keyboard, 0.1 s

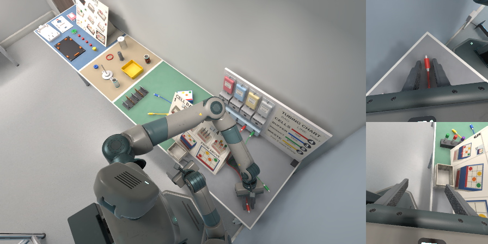R -130 1185 333, -41 77 48, 72 -5 70, 104. L 239 1282 138, 6 86 -50, -99 0 -12, 31. Camera 2148, -7 89 45, 100 8 0

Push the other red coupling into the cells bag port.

L> x31
